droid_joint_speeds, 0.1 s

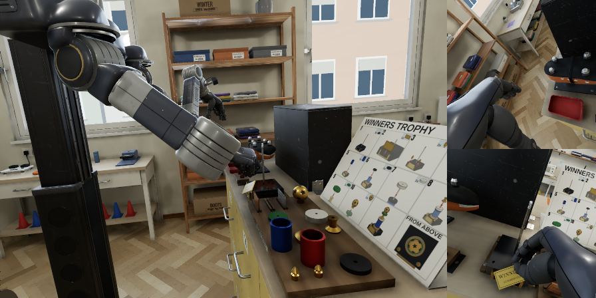R joints 23 54 -108 104 0 -70 112, 443 62 95, 18 40 -90, 98 -9 16, 0, tips 15 42 123, 23 52 125, 6 53 124, -10 41 60, -22 41 54. L joints 8 40 34 123 -24 -116 -17, 375 429 261, 0 0 -100, -72 -69 0, 96, tips 15 12 123, 21 -106 124, 4 -106 125, -13 -107 122, -28 -104 102. Torso joints 709. Base. Camera 287 -770 361, 9 98 -20, 99 -11 -7

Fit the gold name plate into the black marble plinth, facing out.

[-0.06, 0.09, 0.17, -0.03, 0.38, -0.04, -0.19, 1.00, 0.000, 0.000, 0.000, 0.000, 0.000, 0.000, 0.000, 0.000, 0.000, 0.001, -0.001, 0.016, 0.007, -0.010, 0.009, 0.00, 0.00, 0.00, 0.00, 0.00, 0.00, 0.00, 0.00, 0.000, 0.000, 0.000, 0.000, 0.000, 0.000, 0.000, 0.000, 0.000, 0.000, 0.000, 0.000, 0.000, 0.000, 0.000, 0.000, 0.000, 0.000, 0.00]
